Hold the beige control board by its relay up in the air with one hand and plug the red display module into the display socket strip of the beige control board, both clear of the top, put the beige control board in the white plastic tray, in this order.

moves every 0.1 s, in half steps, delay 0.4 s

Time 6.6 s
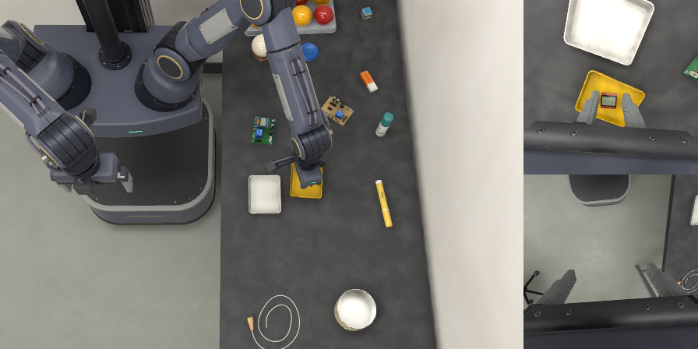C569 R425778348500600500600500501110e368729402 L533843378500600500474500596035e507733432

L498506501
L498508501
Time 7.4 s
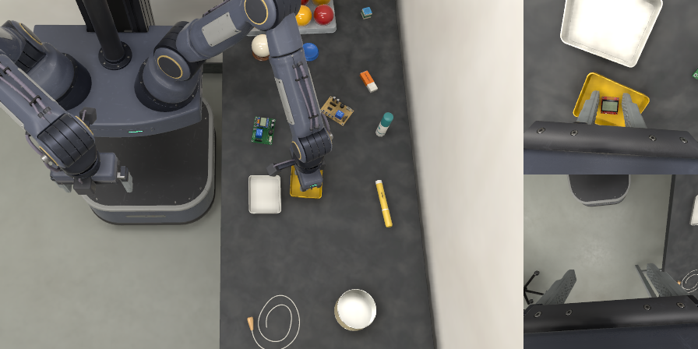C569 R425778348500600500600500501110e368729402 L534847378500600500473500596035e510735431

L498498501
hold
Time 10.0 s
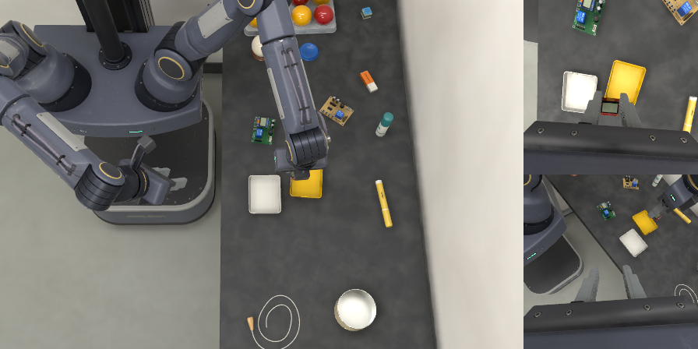C569 R461792359547580537581478445037e374739389 L528822377500599517600499509027e506732435

R593528520538540470500 L493476495507580496500
R588528520533536473500 L494480497506572494500
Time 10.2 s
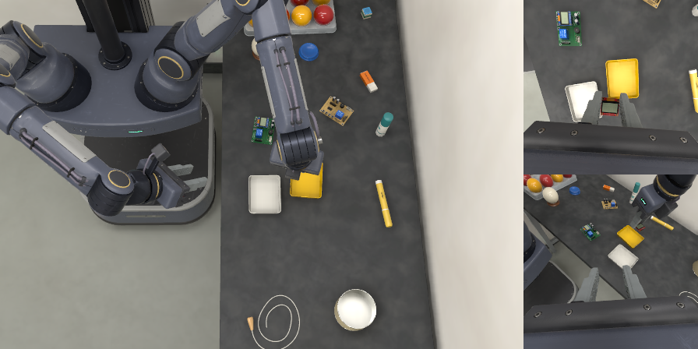C569 R475796363565564540565480426037e375742386 L528819377509598519595497468027e504731435

R587526521522524481500 L495484496504558495500
R589526525512514489500 L496486497504546498500
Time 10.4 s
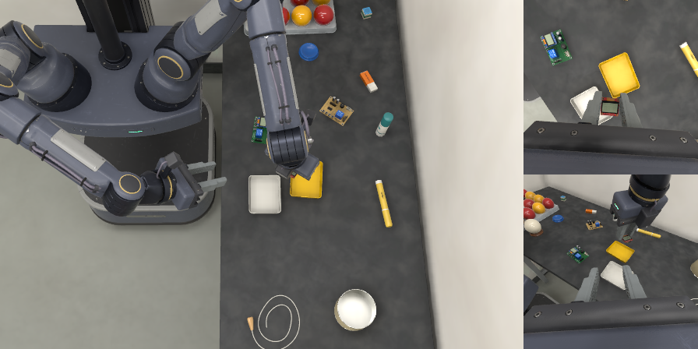C569 R484799365576553539554484417037e376746382 L527817376515597519584497446027e503730436

R573520522 L497490499504532498500
R551514518 L496492500502522499500
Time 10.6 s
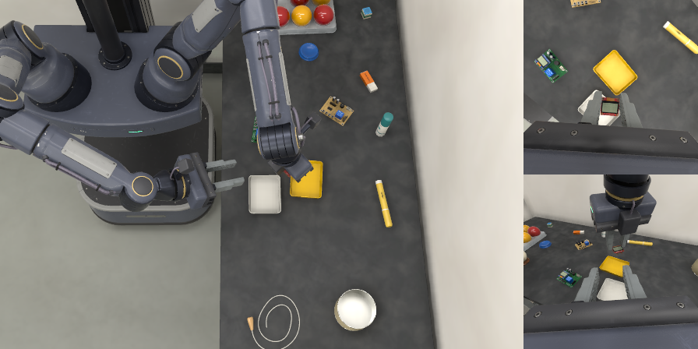C569 R494802367586538533539492408037e377752378 L527815376522596516563498423027e500728438

R524504510
R507500505 L496496502500504500500
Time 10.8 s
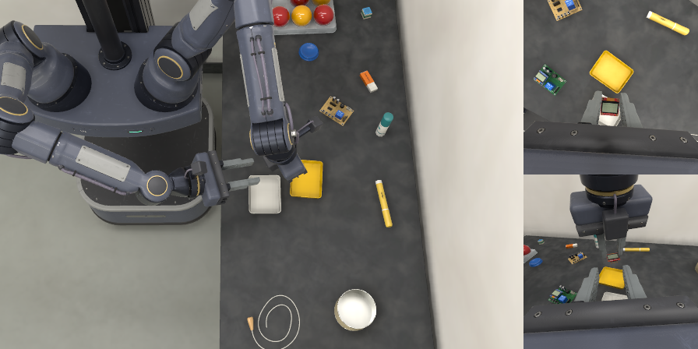C569 R506806369592528527529500404037e381759374 L526813375527595511541499409027e497727439

hold
hold
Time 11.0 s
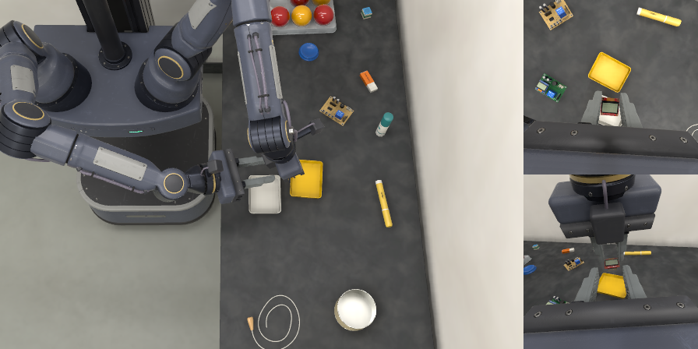C569 R514808371593526526527501404037e387763374 L526812375529595509530500405027e496726440

L499498503
hold
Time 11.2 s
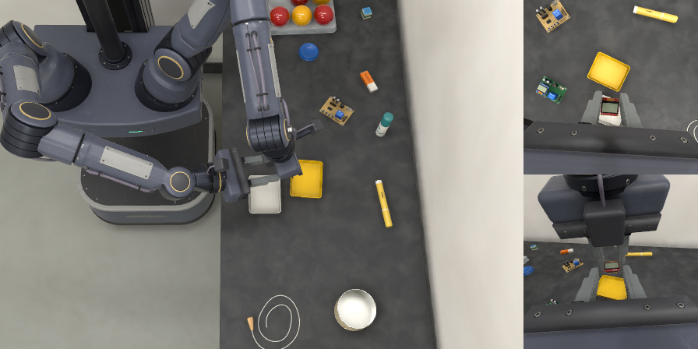C569 R516809372593526526527500404037e390765374 L526812374529595509528500404027e495726441

R497498504
R496496505
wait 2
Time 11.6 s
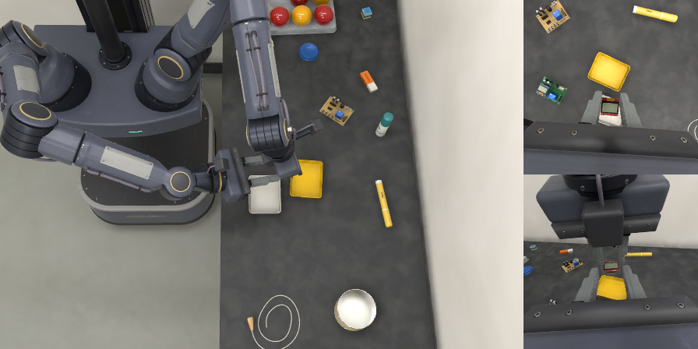C569 R516809372593526526527500404037e390765374 L526812375529595509527500404027e495726441

hold
R512502505
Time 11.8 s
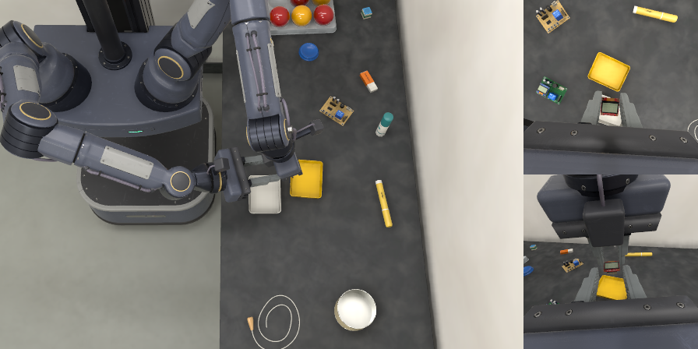C569 R516809372593526526527500404037e390765374 L526812375529595509527500404027e495726441

R525506505502500499500
R527506508
R520504507
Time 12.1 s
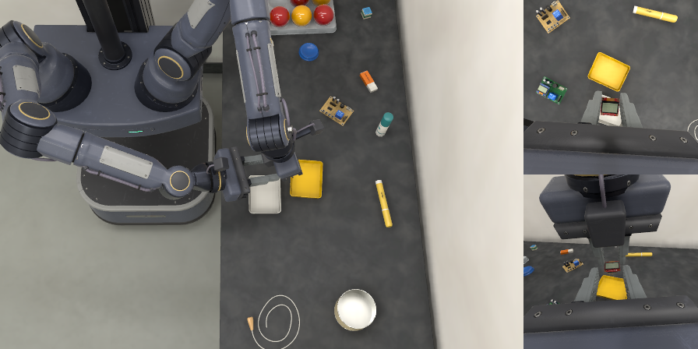C569 R515809372593526526527500404037e390764374 L526812375529595509527500404027e495726441

R510502506
hold
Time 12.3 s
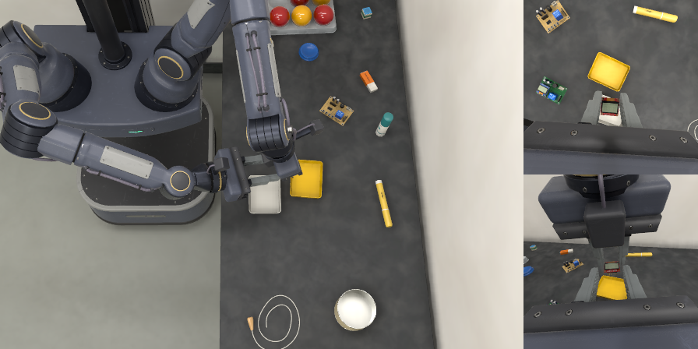C569 R516809372593526526527500404037e391765375 L526812375529595509527500404027e495726441

hold
R498498501500500500476
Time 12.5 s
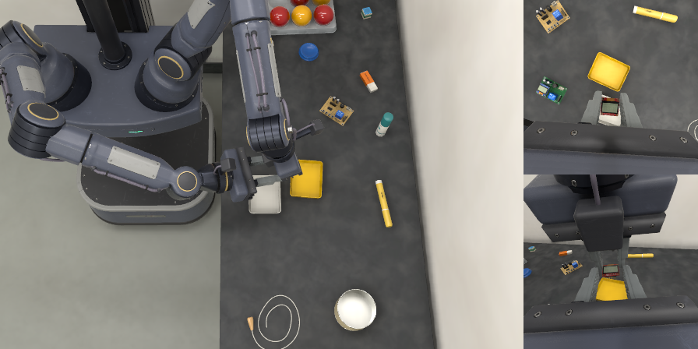C569 R520810373593526526527501404037e394766375 L526812375529595509527500404027e495726441

hold
hold
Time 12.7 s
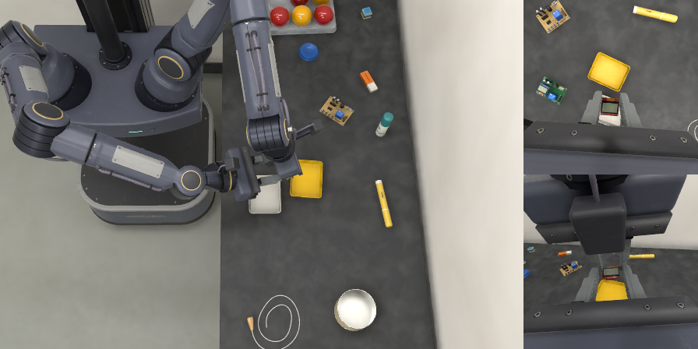C569 R521810373593526526527501404037e396767376 L526812375529595509527500404027e495726441

hold
hold
hold
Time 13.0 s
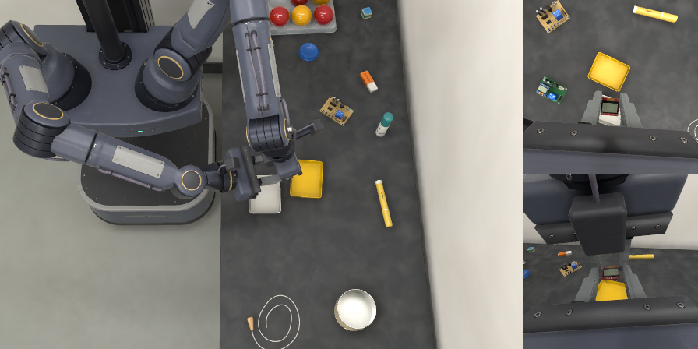C569 R521810373593526526527501404037e396767376 L526812375529595509527500404027e495726441

hold
hold
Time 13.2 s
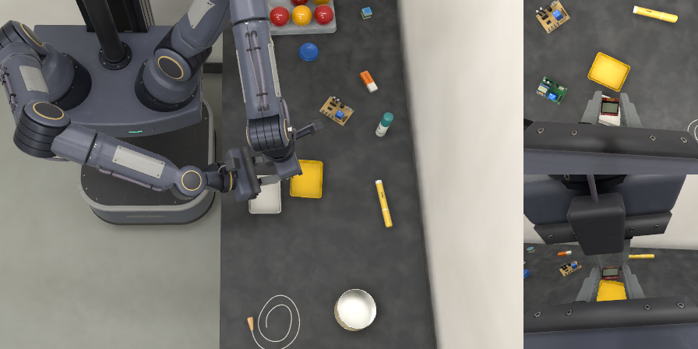C569 R521810373593526526527501404028e396767376 L526812374529595508527500404027e495726441

L498498501500500500510
L498498501500500500507
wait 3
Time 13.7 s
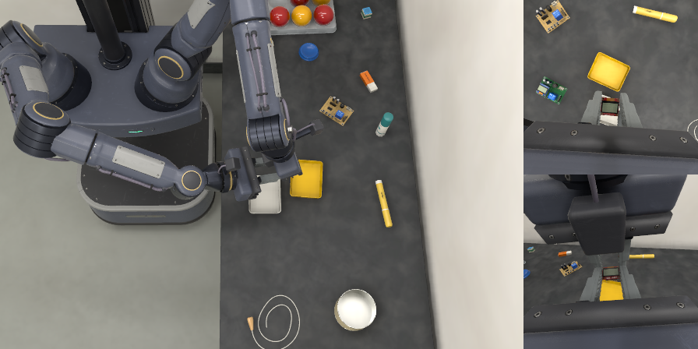C569 R521810373593526526527501404027e396767376 L526812375529595508527500404027e495726441

hold
L507490505
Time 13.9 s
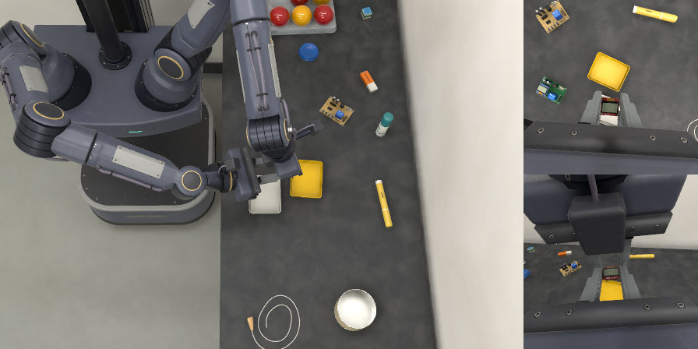C569 R521810373593526526527501404027e396767376 L526812374529595508527500404035e495726441

L522476511
L542466518500496500491
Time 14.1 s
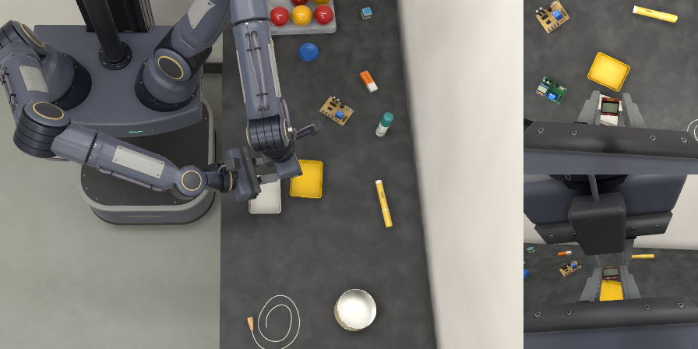C569 R521810373593526526527501404027e396767376 L526812374529595509527500404034e495726441

L556466524498490501500
L557478533496478500500
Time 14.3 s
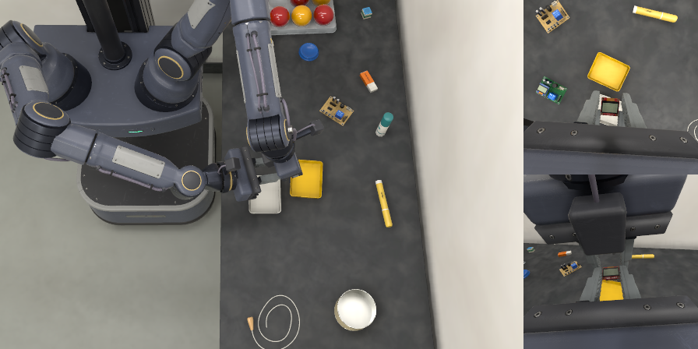C569 R521810373593526526527501404027e396767376 L526812374529595509527500404034e495726441

L538502541493460499500
L527522549491440500500
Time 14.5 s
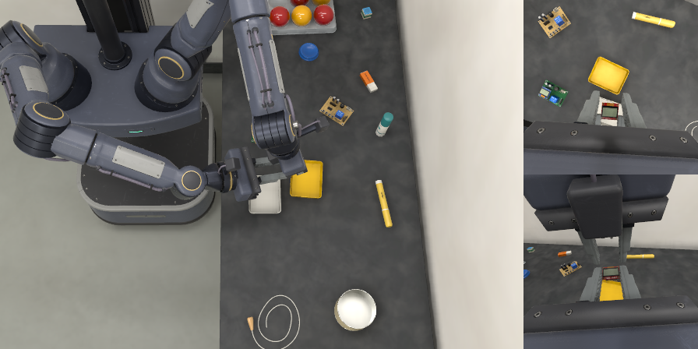C569 R521810373593526526527501404027e396767376 L529809376529595509528500404027e494725442

L523532556488426502500
L527534563486420503500
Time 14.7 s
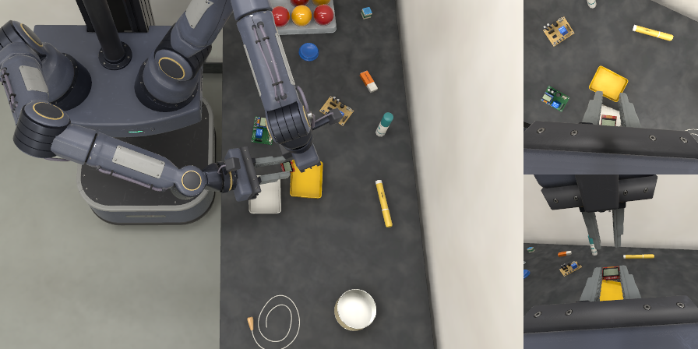C569 R521810373593526526527501404027e396767376 L536805378528596509533500405025e493725442

L528534564485416501500
L528536564487414500500
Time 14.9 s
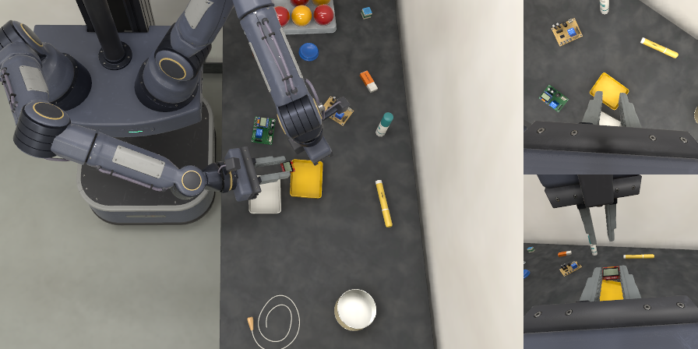C569 R521810373593526526527501404027e396767376 L540807383526596511549497413025e492724443

L528538564486414503500
L530538563486414503500
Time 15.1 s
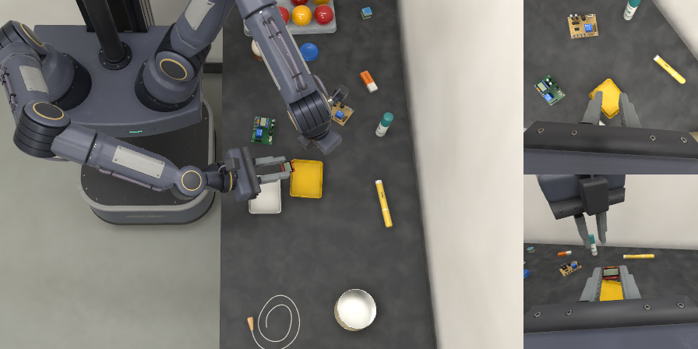C569 R521810373593526526527501404027e396767376 L543811389521597513572494431025e492724443

L531536565485412501500
L529534562485414501500e520510507
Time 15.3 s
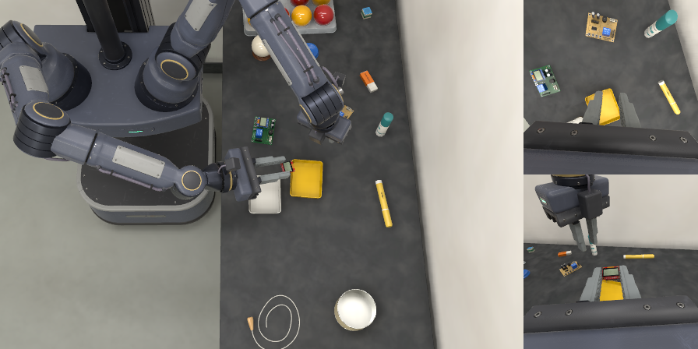C569 R521810373593526526527501404027e396767376 L546815396516598514590491458025e492724443

L528534560486416503500
L530534559488422502500
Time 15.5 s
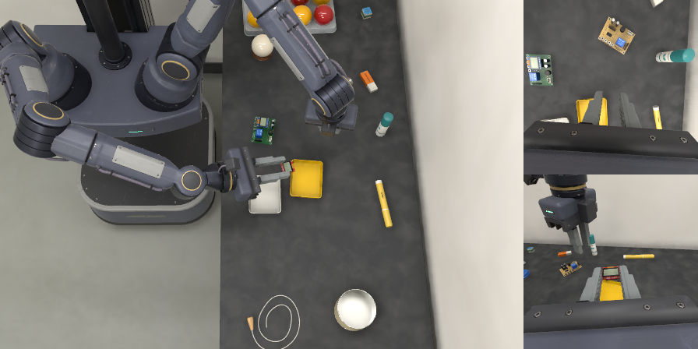C569 R521810373593526526527501404027e396767376 L550819403510599513599491489025e493725443

L526528547488432499500
L521532539491444500500
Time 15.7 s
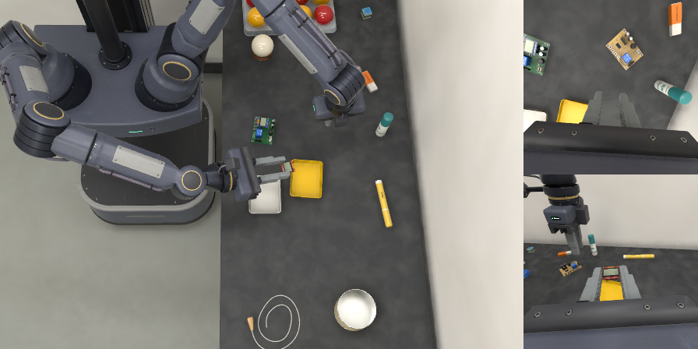C569 R521810373593526526527501404027e396767376 L553823409506599510597492523025e494725443

L513542529494460501500
L508550519496476500500
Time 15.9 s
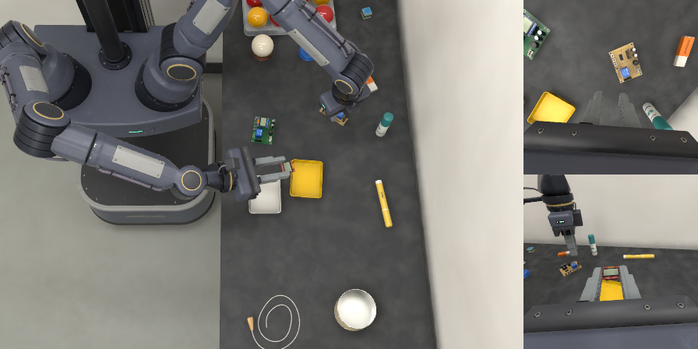C569 R521810373593526526527501404027e396767376 L557827416502600507585495552025e497726444

L503548510497490499500
L498536505
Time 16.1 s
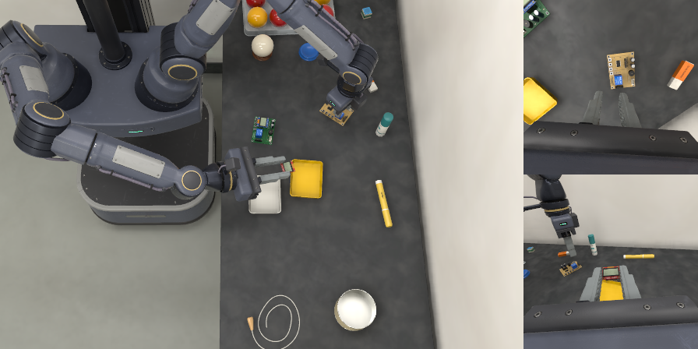C569 R521810373593526526527501404027e396767376 L560831421500600503569498572025e499727445

L496516502
hold
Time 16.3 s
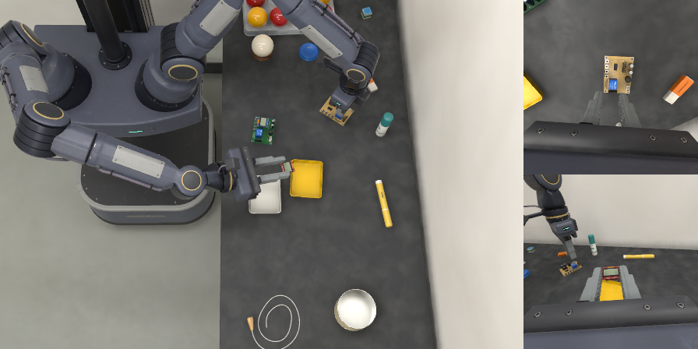C569 R521810373593526526527501404027e396767376 L561836423499600501559500580025e502729445

hold
L498498501
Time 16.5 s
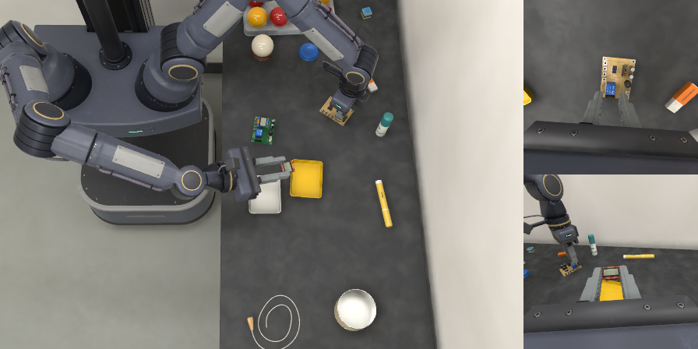C569 R521810373593526526527501404027e396767376 L561841424499600500557500582025e505731445

L500502500
L499506498
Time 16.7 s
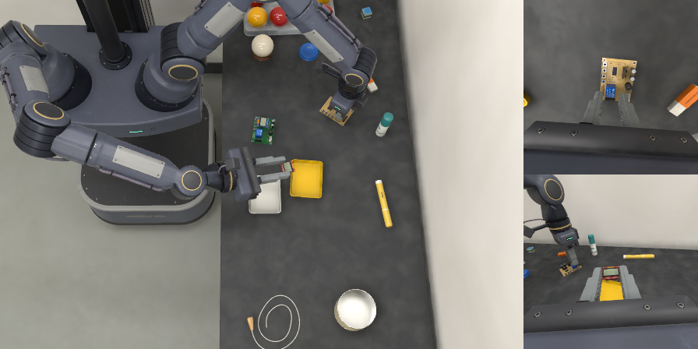C569 R521810373593526526527501404027e396767376 L561842424500600500558500582025e506732445

L497510499
L498510501
L498510501
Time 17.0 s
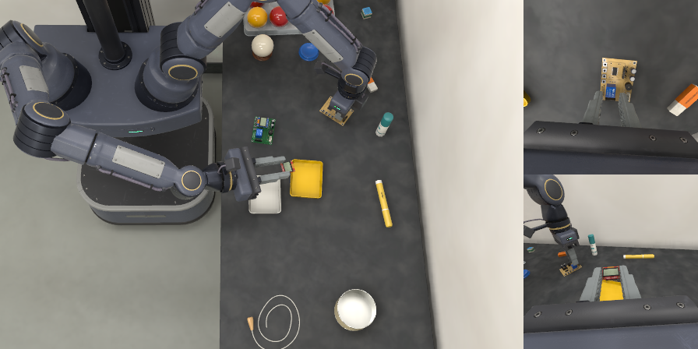C569 R521810373593526526527501404027e396767376 L561843424500600500558500582025e506732445

L498508501
L498508501
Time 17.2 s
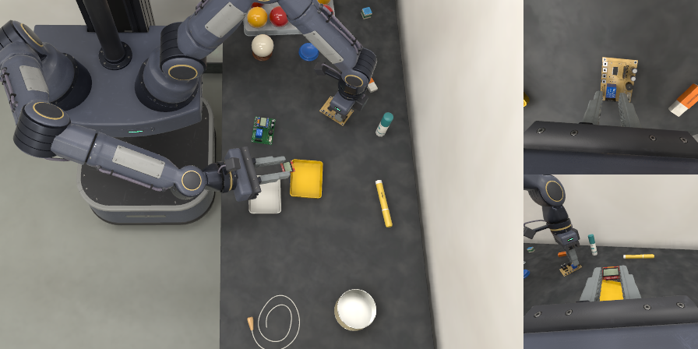C569 R521810373593526526527501404027e396767376 L561844424500600500558500582025e507732445

L499510503
L499510503
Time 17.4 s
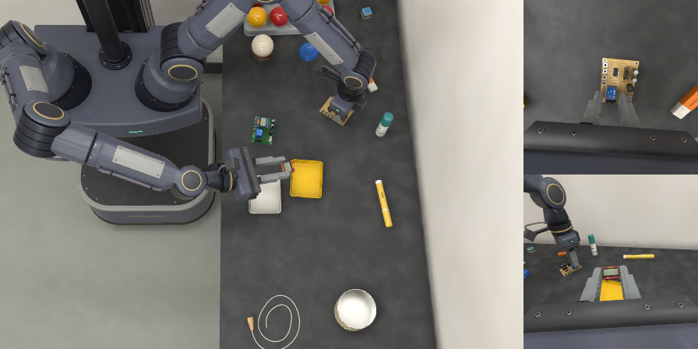C569 R521810373593526526527501404027e396767376 L561845424500600500558500582025e508733445

L498508501
L498504501
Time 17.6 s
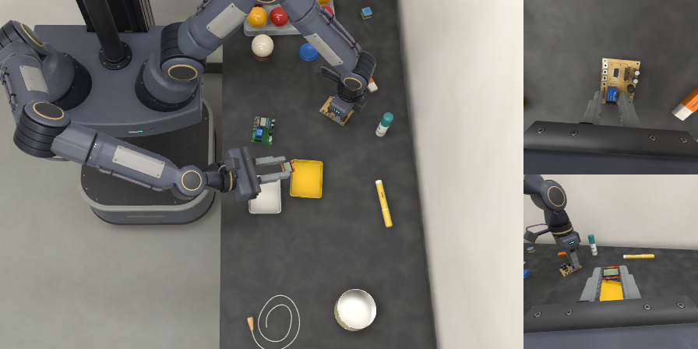C569 R521810373593526526527501404027e396767376 L561846423500600500558500582025e508733445

hold
L499498503500500500475
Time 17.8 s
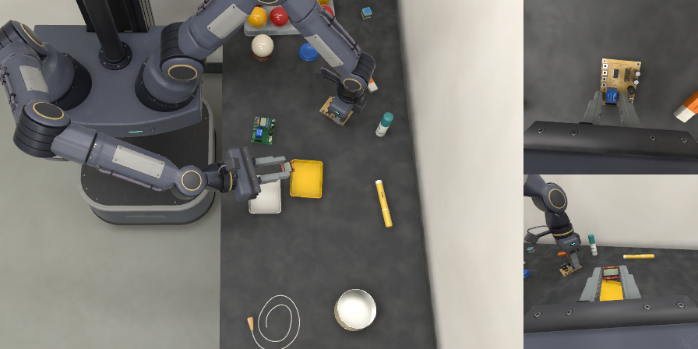C569 R521810373593526526527501404027e396767376 L561847424500600500558500582025e509734445

hold
hold
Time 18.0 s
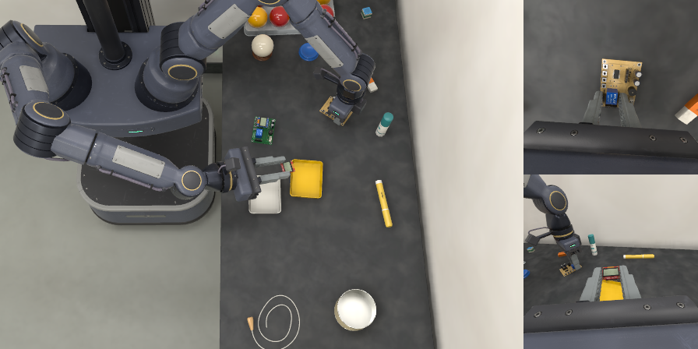C569 R521810373593526526527501404027e396767376 L561848423500600500558500582025e510734445

hold
hold
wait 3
